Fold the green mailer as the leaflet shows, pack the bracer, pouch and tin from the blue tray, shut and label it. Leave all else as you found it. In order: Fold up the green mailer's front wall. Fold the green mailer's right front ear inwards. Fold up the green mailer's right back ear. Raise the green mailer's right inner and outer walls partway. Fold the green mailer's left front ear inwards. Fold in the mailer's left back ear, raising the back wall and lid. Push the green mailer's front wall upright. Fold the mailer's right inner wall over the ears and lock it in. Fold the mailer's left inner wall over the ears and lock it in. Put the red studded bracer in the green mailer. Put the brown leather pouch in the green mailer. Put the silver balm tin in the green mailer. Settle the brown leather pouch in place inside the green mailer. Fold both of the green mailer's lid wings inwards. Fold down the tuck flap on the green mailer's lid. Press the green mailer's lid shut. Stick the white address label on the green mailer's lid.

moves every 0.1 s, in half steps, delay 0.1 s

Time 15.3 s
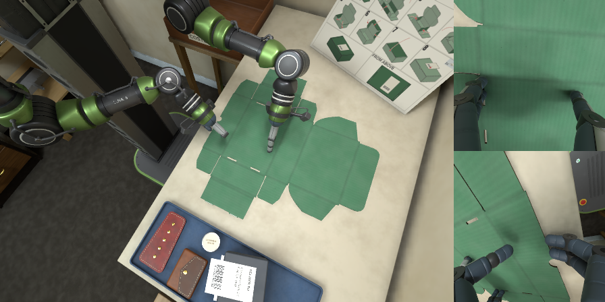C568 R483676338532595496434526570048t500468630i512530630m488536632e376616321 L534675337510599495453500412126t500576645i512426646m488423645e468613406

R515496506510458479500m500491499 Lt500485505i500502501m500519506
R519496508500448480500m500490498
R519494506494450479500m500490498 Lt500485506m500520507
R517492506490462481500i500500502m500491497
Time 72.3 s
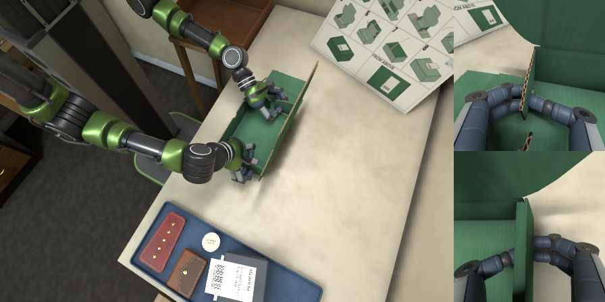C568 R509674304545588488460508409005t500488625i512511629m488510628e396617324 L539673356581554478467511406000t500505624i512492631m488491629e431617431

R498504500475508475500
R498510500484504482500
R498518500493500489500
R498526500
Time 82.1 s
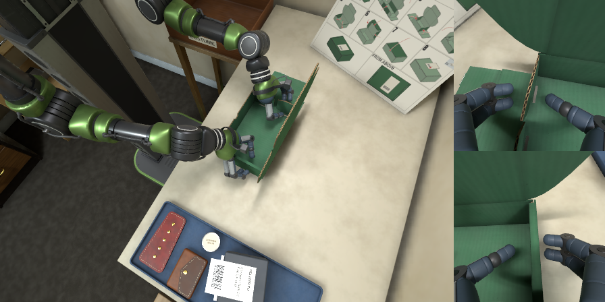C568 R508669306554579470452499412040t500471629i512528631m488528631e386618328 L540671356560579485461512409045t500531629i512469631m488470631e440618425

hold
hold
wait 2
R500496500 L498494502
R500482500e502482500 L498482502e502482500
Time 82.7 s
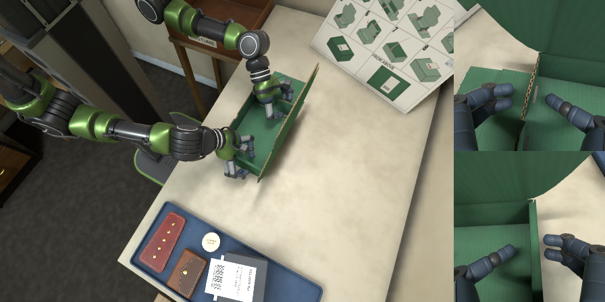C568 R508669306554579470452499412040t500471629i512528631m488528631e386618328 L540670356560579485461512409045t500531629i512469631m488470631e440618425

R498464500e502464500 L498464502e502464498
R498446502e500450500 L498446500e502450498
R498438502e500448500 L498438500e502448498
R498440502e500448500 L498440500e502448498
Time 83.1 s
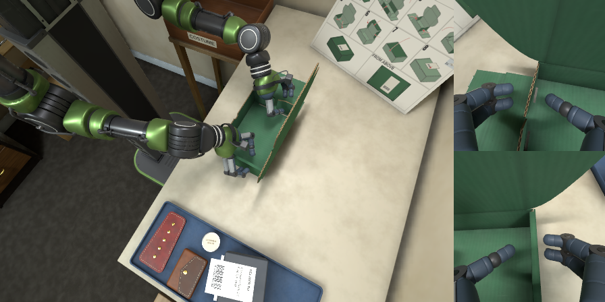C568 R508663306554579470452499412040t500471629i512528631m488528631e386613328 L540664356560579485461512409045t500531629i512469631m488470631e440613425

R498444500e500448500 L498446502e502448498
R498458500e502448500 L500456502e502448498
R498474500e502462500 Le502462498
L498488500
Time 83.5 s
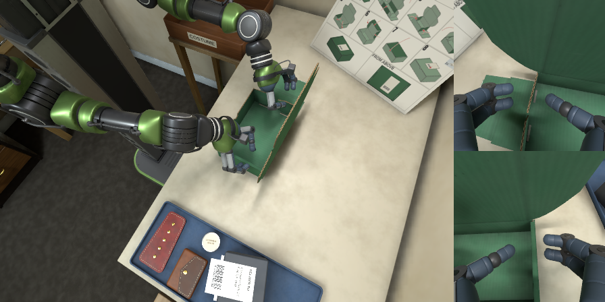C568 R508654305554579470452499412040t500471629i512528631m488528631e386604328 L540655356560579485461512409045t500531629i512469631m488470631e440604425

hold
hold
hold
R500492520507500507500t500492505i500508505m500507505 L483486512505504509500
R502486540513498513500t500484516i500516516m500516516 L469474523510506517500
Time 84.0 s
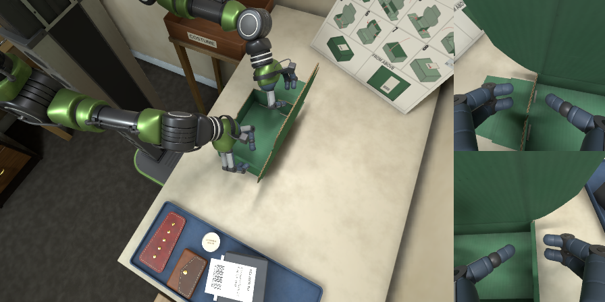C568 R508653305554579470452499412040t500471629i512528631m488528631e386601328 L540654356560579485461512409045t500531629i512469631m488470631e440601425

R506480557516498520500t500485514i500516514m500515514 L462464536514508524500
R505480563515498524500 L467462545513510526500
R505482565517498526500t500493503i500506502m500506503 L480464552511510525500
R505486567517498526500i500503501 L498470558511512527500
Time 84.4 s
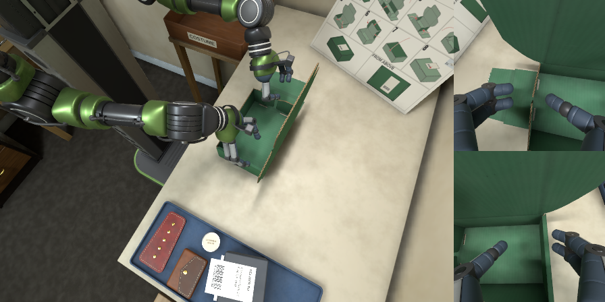C568 R509651313546586477453501412072t500455644i512545645m488544645e390601327 L535650361550586488456513411045t500531629i512469631m488470631e439601425

R503498563515500526500t500497501 L513480564509512529500
R502512557515500526500 L525488565507512529500
R499530542513500526500 L529498566505512529500
R495544528513500526500 L531504566505512529500
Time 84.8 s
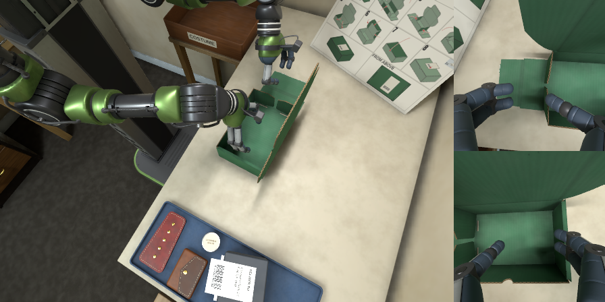C568 R509651324532594485453502412080t500451645i512548646m488548646e397601326 L536646371534593490448510415045t500531629i512469631m488470631e445601423

R492552515512500523500 L533510564503512530500
R493552507510500521500 L533516564501510530500
R492550503508500521500 L530524560499510528500
R494546501508500519500 L524532553495510526500
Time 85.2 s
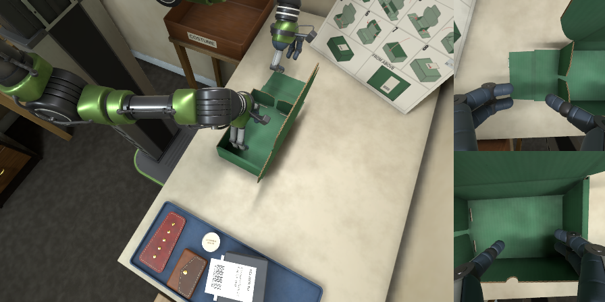C568 R509659328518598492453502412080t500451645i512548646m488548647e404600325 L541648382517598489441501419045t500531629i512469631m488470631e458600420

R494544501 L517540544492512519500
R496542500 L512548536490510515500
R496542500500500502500 L505554527490510515500
R496540500 L500556518490510519500
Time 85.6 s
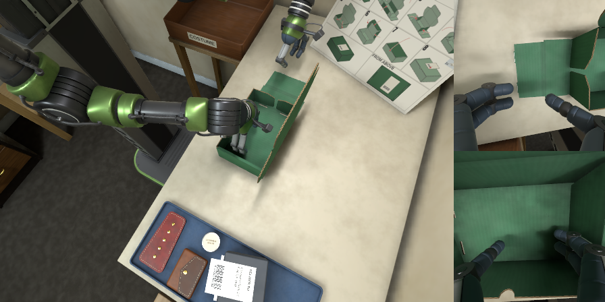C568 R508667329510599496452501412080t500451645i512548646m488548647e409600325 L545655390503599484436490424045t500531629i512469631m488470631e468598421

R498536500 L499554512490510519500
R498530500 L499552510490508521500
R498526500 L499550508491506523500
R498528500 L497544508493506527500
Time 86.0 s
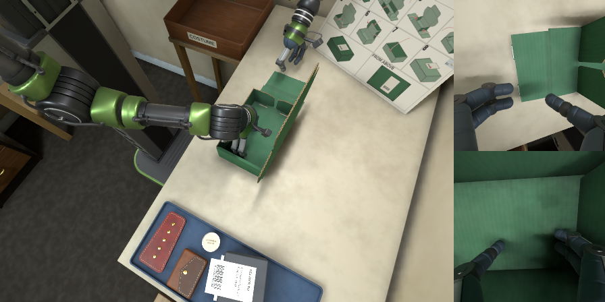C568 R508673329509599495452500412080t500451645i512548646m488548646e410599325 L545663393492597479434479428045t500531629i512469631m488470631e477595422

R496528498 L498530504
Rm500497502 L500514500499502512500
hold
Rt500499501m500496503
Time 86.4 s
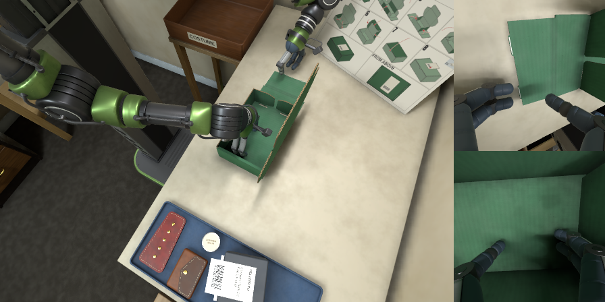C568 R508674329509599495452500412080t500452645i512548646m488551645e411599325 L544670394478594475435467431045t500531629i512469631m488470631e489590422

Rm500495503
Rt500499501
Rt500499501m500495503
Rm500495504 L500500498
Rt500499501m500494504
R496528498 L502500496
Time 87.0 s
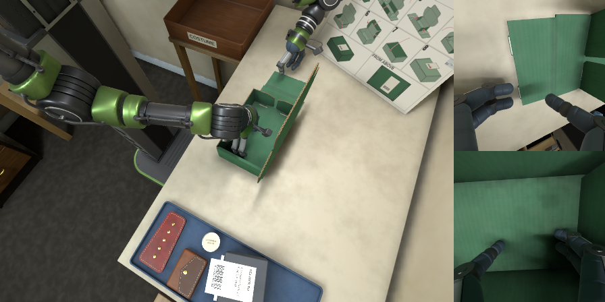C568 R508674329508600495452499412080t500451645i512548646m488550645e411599325 L544670394478594476436467431045t500531629i512469631m488470631e489589422

hold
Rm500494503
Rt500498500
Rm500493502
hold
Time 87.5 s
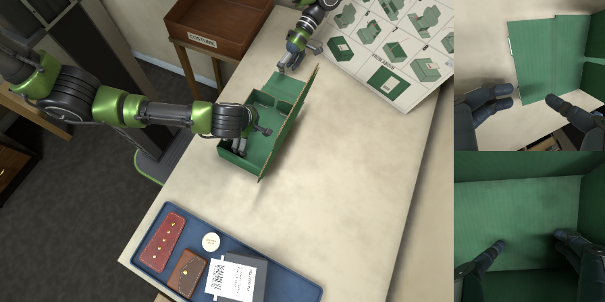C568 R508673329508600494452499412080t500451646i512548646m488550647e412599325 L544670394478594476436467431045t500531629i512469631m488470631e489589422

Rm500493502 L503512494502502502500
Rm500492502 L506534487503506506500
L504542482505508507500
L500530480504508504500
L494514481502506502500
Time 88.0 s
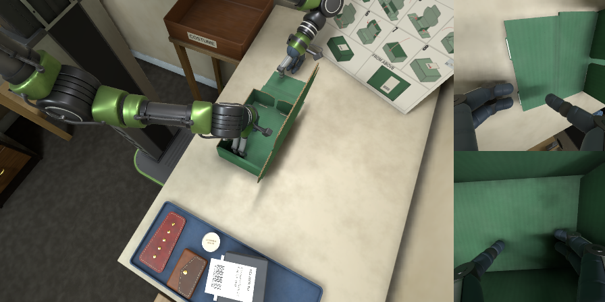C568 R508674329508600494452498412080t500451645i512548646m488549647e412599325 L545674392475594478435466432045t500531629i512469631m488470631e496585421

L492504481
Rm500492502 L492502485497504494500
Rt500498501m500491502 L491502489486504476500
L491500493476504461500
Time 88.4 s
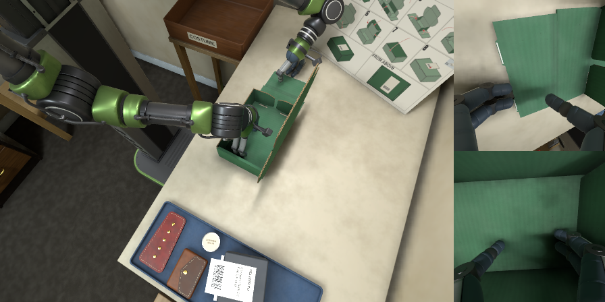C568 R508674329508600494452498412080t500451645i512548646m488549646e412599325 L544676390474594479433467434046t500531629i512467630m488470631e497584419

L490498495471504453500i500505500
Rm500490502 L493496493473496457500i500507499
L497496490477476473500i500508498
Rm500490502 L502496484479458492500i500510497
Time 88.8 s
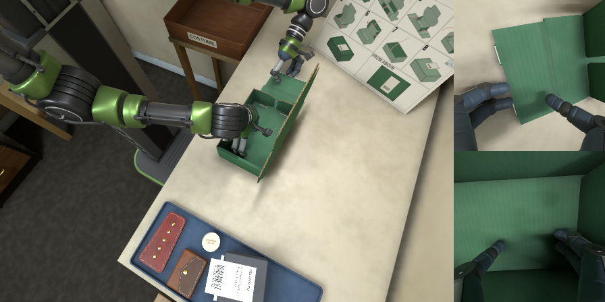C568 R508673329508600494452499412080t500451646i512548646m488549646e412599325 L543676390497594466425475438048t500531629i512464632m488469630e479594422

Rm500490502 L506496483480448502500i500502499
Rt500498500m500490502 L506496485481450508500i500499500
L504492486483462510500m500506499
Rm500489502 L499488488484482518500i500498501m500508499
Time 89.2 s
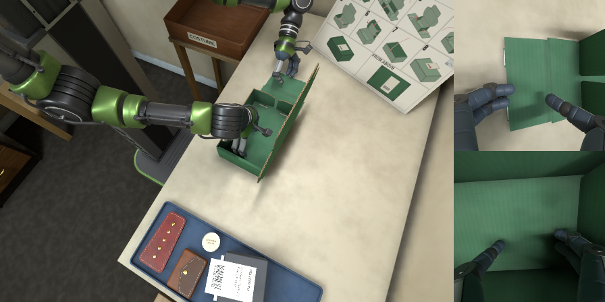C568 R508673329508600494452499412080t500451646i512548646m488549646e412599325 L544674388510589456442470424047t500531629i512472630m488464631e470598424

L491482487483512528500m500511498
L488476485478530538500m500514497
Rt500498500 L486472482467530541500m500517496
Rm500488502 L484472478461520540500m500522495
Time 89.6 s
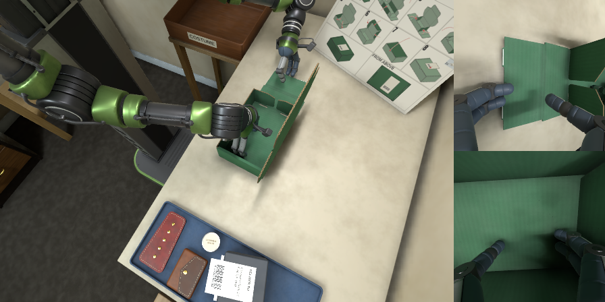C568 R508673329508599494452499412080t500451646i512548646m488549646e412599325 L544671387498586449448455427051t500531629i512470631m488457632e476595425

L479476468464510536500m500526495
Rt500496500m500486502 L471484455471506529500m500531494
Rt500493500 L462490442479504524500m500533493
Rt500491500m500479501 L458492439486502519500m500534492
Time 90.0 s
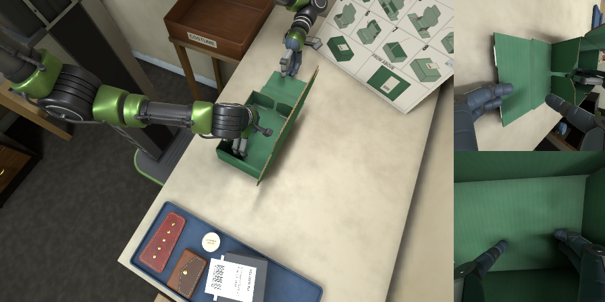C568 R508674329508599494452499412078t500456645i512548646m488555647e412599324 L543667385479574436451436441053t500531629i512470631m488453631e495586426

Rt500490500m500475501 L458488441496502514500m500530494
Rt500489500m500473500 L458484443505500507500m500524497
Rm500475500 L475464455513498495500m500495504
Rt500497501m500479501 L476456461519496490500m500484507
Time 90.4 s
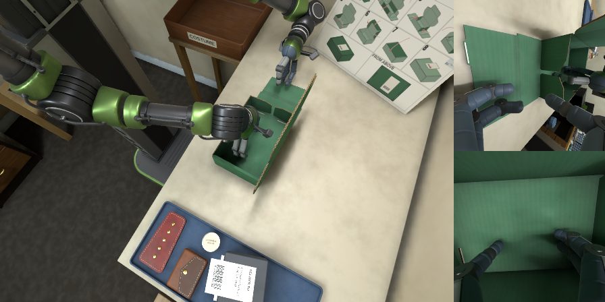C568 R508674328508599494452498412084t500448645i512548646m488550646e412599324 L537665374471569434456429445035t500531629i512470631m488488623e491589422

Rt500500501 L474452459522496486500m500482506
Rt500502501 L469454450522496486500
Rt500500501m500497503 L466460444522496486500m500494501
Rt500507501i500496500m500504502 L463468436522496486500
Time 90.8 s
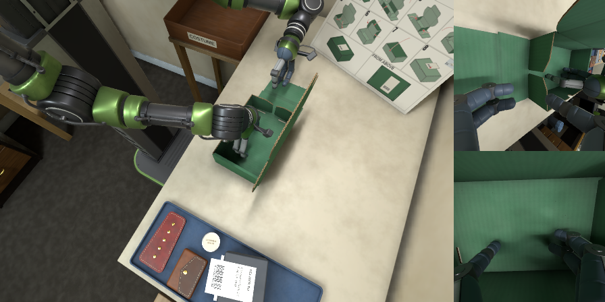C568 R509674328509599494452499412081t500444645i512548646m488536645e412599324 L533657368477579443453440435043t500531629i512470631m488472630e472597420

Rt500513501i500492500m500504502 L461478433519496488500
Rt500518500i500488500m500500502 L463486436513498491500
Rt500516500i500492500m500501502 L469492448
Rt500510500i500499500m500503502 L480494464498500500500
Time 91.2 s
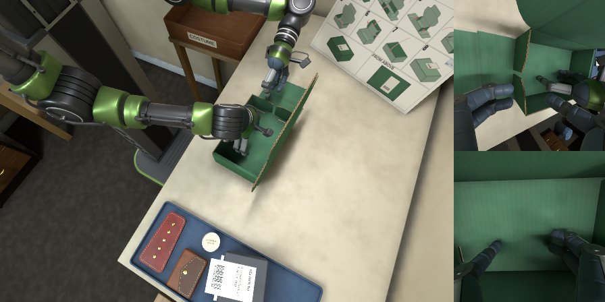C568 R509674329509599495452500412074t500448645i512541646m488538644e412599324 L526653357484587453450452428045t500531629i512470631m488470630e462599418

Ri500504500m500504502 L490492481496500504500
Rt500503500i500506500m500506502 L502484500493500505500
Rt500502500i500506500m500507502 L514468522489502507500
Rt500501500i500505500 L525454545487502507500
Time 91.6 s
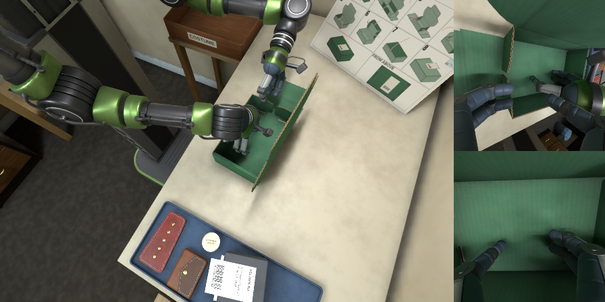C568 R509674329509599495452500412068t500454645i512539646m488538644e412599324 L524652353484586452451451428045t500531629i512470631m488470630e460600418

Rt500500501i500505501m500508503 L539446569485502508500
L553446588487500509500
Rt500499501 L563454605489494507500
R488518497i500504500 L569474606490490499500t500504503i500496503m500496503
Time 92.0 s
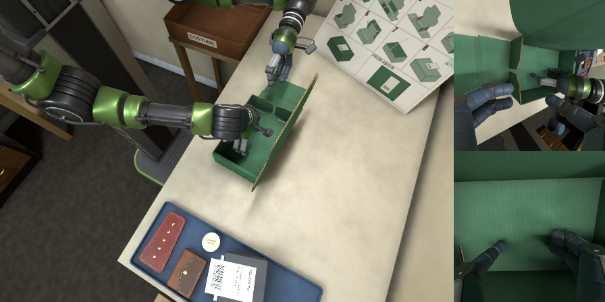C568 R509674329510599495452500412070t500453645i512543647m488538644e412599324 L530643363480581445453443433045t500531629i512470631m488470630e465599420

R488500497t500499500m500509502 L572502594487488489500
R485488494500502500500 L574526579486490478500t500504503m500497503
R479486490500506500500 L575540571485490474500
R477492487500508498500t500498500i500502500m500507501 L563548563486494476500
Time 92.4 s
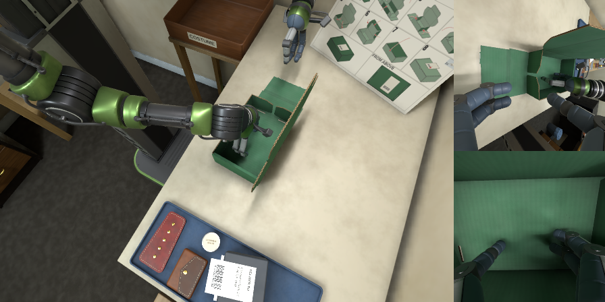C568 R508673328509599495452500412075t500452646i512546647m488542646e411599325 L543642380486577438454439435052t500535632i512466633m488466633e473597424

R483508492m500503500 L545560551492498485500
R490520497t500499500 L526566539497506494500
R496522498 L515564526498510500500
R498522498 L514556520498514502500
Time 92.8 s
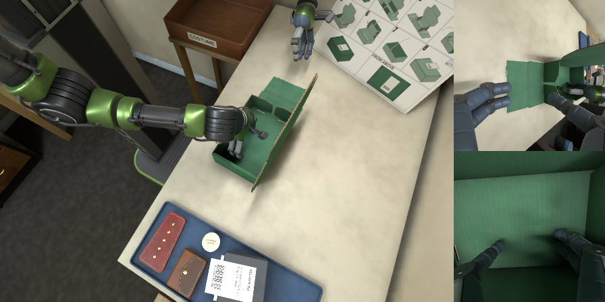C568 R505673327509599495449500414080t500451646i512548647m488548646e407600325 L552651389495573432449440438053t500536633i512466634m488466634e483593428

R496526498 L510548515496516502500
R496528498m500498502 L505532511498514502500
L500518504
Rm500497503
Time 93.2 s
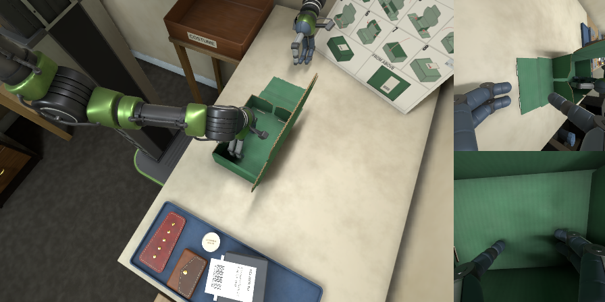C568 R506674327509599494449500414080t500452645i512548647m488550645e408599325 L554659392489572431445438444053t500536633i512466634m488466634e500582431

Rt500498501
Rm500496503
R494528495502500498500
Rm500496504
Rm500496504
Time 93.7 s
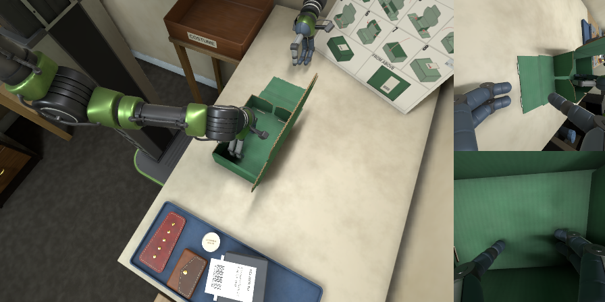C568 R506674327509599494449499414080t500451645i512548647m488549645e409599325 L554660393487572431444438445053t500536633i512466634m488466634e503580431

R496524498m500496504 L498502496502502500500t500497498i500501499m500502499
R496510498t500498500m500496503 L493508491512506503500t500492498i500505499m500505499
R496494498 L488516485520512504500t500496497i500503497m500504497
R496482498m500496502 L484520482528514503500t500492497i500506498m500506498
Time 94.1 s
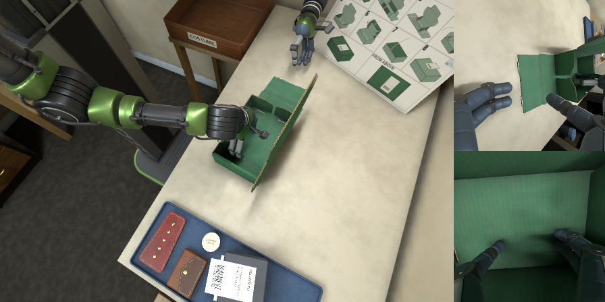C568 R506673327507600493449498414080t500451646i512548647m488548647e409600325 L553661392485574434444439444046t500532631i512468633m488468633e502580431

R493476493t500501500m500496501 L480520482530516503500t500501499i500500498m500500498
R483478476502504496500t500501500m500499499 L474520483530514501500m500499499
R472490465m500502498 L474518483530514501500
R477506469500504498500m500503498 L474520483530514499500
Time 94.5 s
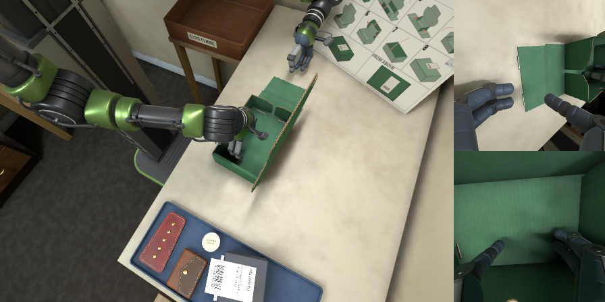C568 R505670325509599495448500415079t500450646i512548647m488545648e406600325 L550666389479584450439448440044t500531630i512470631m488470631e499583426

R488516483 L478520481528512499500
R497522494 L480522482528512499500
R500524498 L482520484526510499500
R498528500 L483518486525510497500
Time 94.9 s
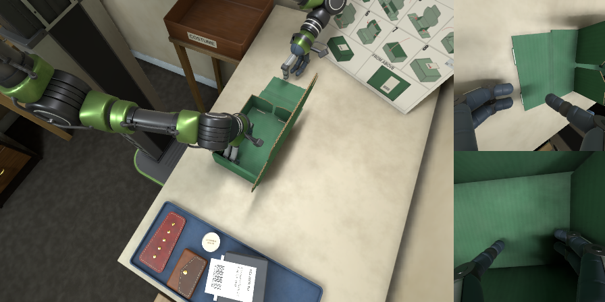C568 R503673322509599495447501415080t500450646i512548647m488548647e404600324 L547670387475591466435459436045t500531630i512469630m488469631e496585421

R498532500 L483514488519506496500
R496530500 L487508493512504497500
hold
Rm500498503 L502502496
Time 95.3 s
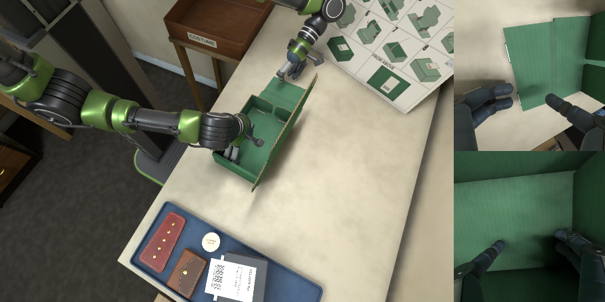C568 R503674322509599494447500415080t500451645i512548647m488550645e406600324 L544672386476594476432466435045t500531630i512469630m488469631e493587418

hold
Rm500498503
Rm500497504
L498514498502500502500
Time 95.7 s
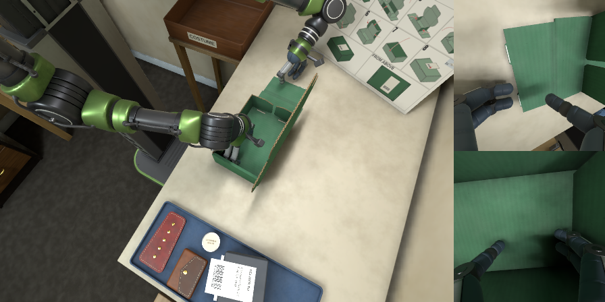C568 R503674322508599494447500415080t500451645i512548647m488550645e406600324 L544672385476594477431467435045t500531630i512469630m488469631e493587418

R494530497 L496530496503500506500
L495532493505502507500
Rm500496503 L493520487
L492506485502504502500
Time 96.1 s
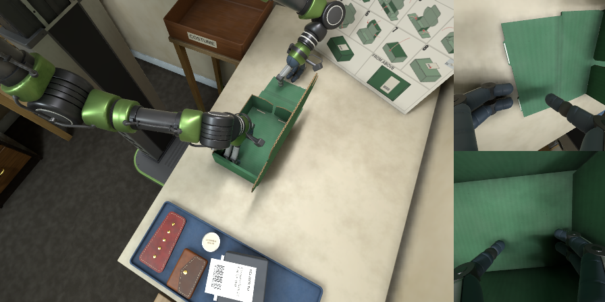C568 R503674322508599494447499416080t500451645i512548647m488549646e406600324 L544676385473594479432466435045t500531630i512470630m488470631e498583417

L488504483
L487504487493504489500
Rt500499501m500495504 L489502491481504472500i500501502
L489502493472504459500
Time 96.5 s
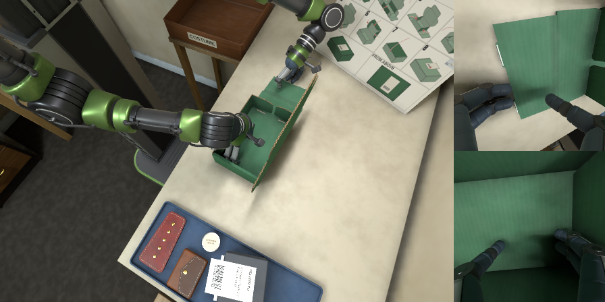C568 R503674322508599493446499416080t500452645i512548647m488550646e406600324 L543676384476595479430468436046t500531630i512467629m488470630e497584416

L489500495469504452500
Rm500494503 L493498491472490463500i500505500
R494532497 L498498486476472481500i500507499m500499501
Rm500494502 L502496482478454498500i500509498
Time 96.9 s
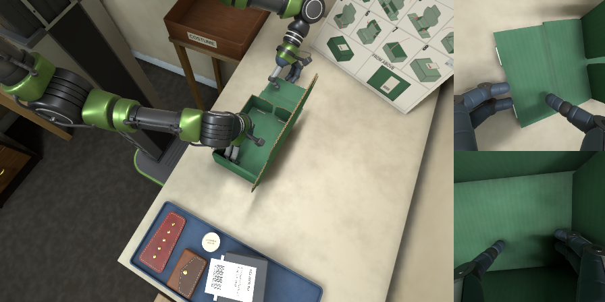C568 R503673322508599493446498416080t500451646i512548647m488549647e406600324 L542676383500593463424476439048t500531630i512464633m488469630e478595420

L504496480479446504500i500510498
Rt500498500 L504496482483454508500i500508498
Rm500493502 L502494484485466512500i500500499
L496488485483494522500i500497500m500506501
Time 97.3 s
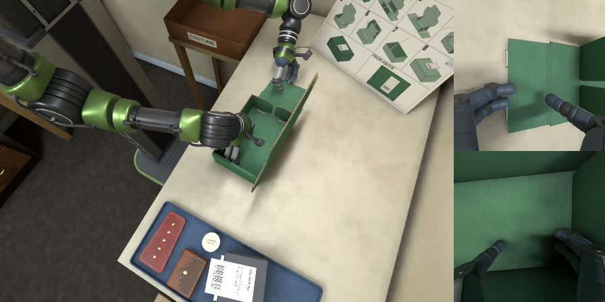C568 R503673322508599493446498416080t500451646i512548647m488549647e406600324 L543674381510589455444468424046t500531630i512473630m488464631e469598422

L490482485482520532500m500509500
L486476482474532539500m500512500
Rm500493502 L486470482465528542500m500516498
L485472474463518540500m500521497
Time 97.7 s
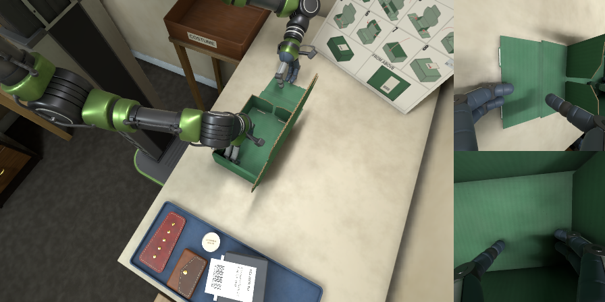C568 R503673322508599493446498416080t500452645i512548647m488550647e406600324 L542671380491584446445450433052t500531630i512470631m488454633e478595423

L478478463466510534500m500527495
Rm500490502 L467484452475504527500m500532494
Rt500492501m500486502 L460488443481502522500m500535492
Rt500489501m500480502 L456490441490502517500m500537491
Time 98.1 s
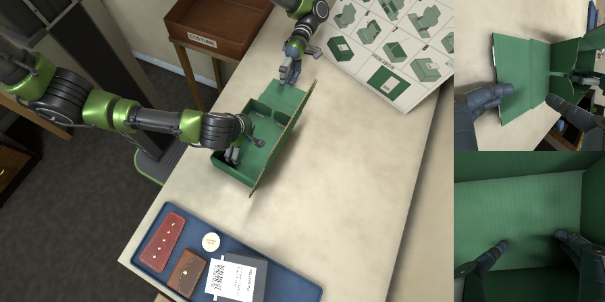C568 R503674321509599494447499416079t500458645i512548647m488560646e406600324 L541667376474571435452432445053t500531630i512470631m488452632e496585423

Rt500487500m500476501 L456486443497502512500m500538491
Rt500486500m500473501 L458478445506500505500m500532492
Rt500487500m500472500 L458470447514498498500m500516498
Rm500474500 L473454457519496490500m500490506
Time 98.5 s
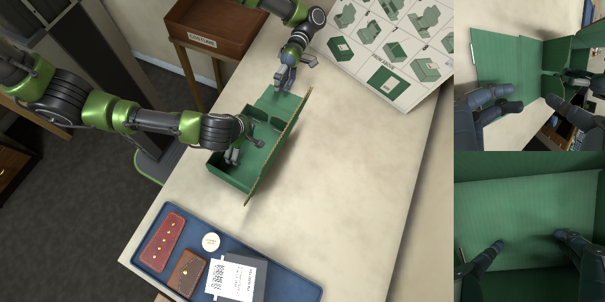C568 R503674321509599493447499415086t500447645i512548647m488553645e406600324 L535664367470571436454431444035t500531630i512470630m488488623e490589419

Rt500498500m500477501 L471452457522496486500m500481508
Rt500502501 L467456450522496484500m500482506
Rt500504501 L464462442522496484500
Rt500506501m500491503 L461470435520496486500
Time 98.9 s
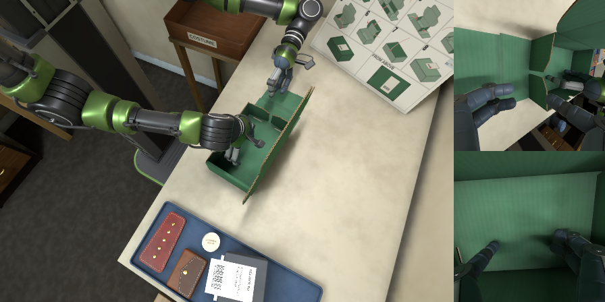C568 R503674321509599494447499415084t500442645i512548647m488538644e406600324 L530657359477581446450443435043t500531630i512470631m488473630e472597418

Rt500508501m500496504 L459480433517496490500
Rt500509501m500498505 L462488440511498493500
Rt500510501m500500505 L471494453502500498500
Rt500510500m500503505 L483494470
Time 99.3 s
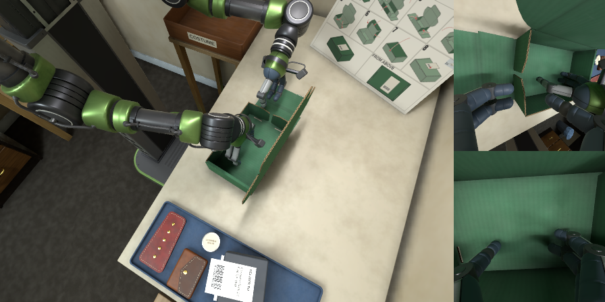C568 R503674322509599494447499415080t500446645i512548647m488537645e406600324 L523653349484587454448453429044t500531630i512470631m488470631e462599417

Rt500509500m500505504 L495492487494500503500
Rt500508500m500507504 L507478507491500505500
Rm500509504 L517462526489502507500
Rm500511504 L533450550487502509500
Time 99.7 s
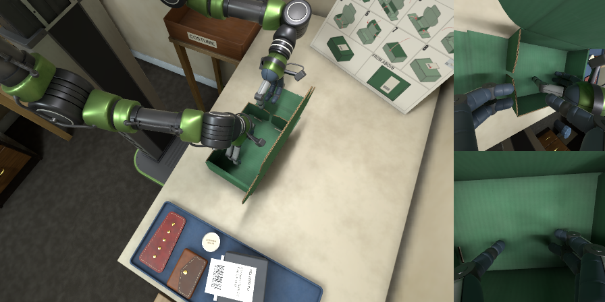C568 R504674322508599493447499415074t500452645i512548647m488538646e407600324 L522651348482585451449449431044t500531630i512470631m488470631e461599417

Rm500512503 L546446573485502508500
Rt500502500m500514503 L560450593487502509500
Rm500516503 L567458606489500507500t500501500i500498500m500498500
Rt500501500m500518502 L573482601488496499500t500504503i500496503m500496503
